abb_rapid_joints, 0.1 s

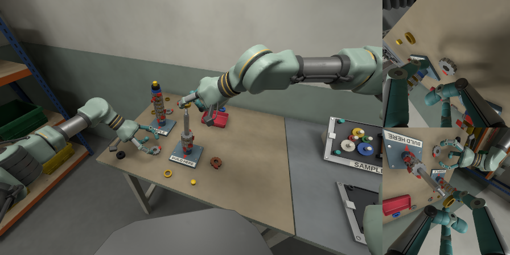R joints 110 46 -98 125 88 -57 60, 521 -74 263, 53 52 -67, 48 47 74, 36, tips 0 28 102, 22 11 151, -22 11 151. L joints 72 29 -78 63 143 -91 -54, 569 97 34, -18 -64 -75, 20 72 -67, 65, tips 0 -28 102, 40 -23 147, -41 -24 147. Torso joints 313. Base. Head -9 43. Camera 109 -13 553, 72 -11 -68, -15 -99 0
T_ROB_R: MoveAbsJ [110.1,46.4,-98.2,124.6,88.1,-57.2,60.4], vmax, fine, tool0;
T_ROB_R: g_MoveTo 35.7;
T_ROB_R: Set_thumb [0.0,28.0,101.9];
T_ROB_R: Set_index [22.5,11.4,151.0];
T_ROB_R: Set_middle [-21.6,11.3,151.0];
T_ROB_L: MoveAbsJ [72.2,29.5,-77.8,62.8,142.7,-90.6,-53.7], vmax, fine, tool0;
T_ROB_L: g_MoveTo 65.1;
T_ROB_L: Set_thumb [0.0,-28.3,102.0];
T_ROB_L: Set_index [40.3,-23.0,146.8];
T_ROB_L: Set_middle [-40.6,-23.5,146.8];
Set_torso [313.0];
Set_base [0.0,0.0,0.0];
Set_head [-8.9,42.8];

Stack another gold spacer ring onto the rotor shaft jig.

T_ROB_R: MoveAbsJ [108.1,46.8,-98.2,125.6,84.5,-56.6,61.8], vmax, fine, tool0;
T_ROB_R: g_MoveTo 20.9;
T_ROB_R: Set_thumb [0.0,27.9,101.3];
T_ROB_R: Set_index [19.3,11.3,150.8];
T_ROB_R: Set_middle [-18.8,10.8,149.4];
T_ROB_L: MoveAbsJ [71.3,29.2,-77.6,62.0,142.1,-90.2,-54.7], vmax, fine, tool0;
T_ROB_L: g_MoveTo 65.6;
T_ROB_L: Set_thumb [0.0,-28.0,102.3];
T_ROB_L: Set_index [40.3,-23.2,146.7];
T_ROB_L: Set_middle [-41.1,-23.9,146.9];
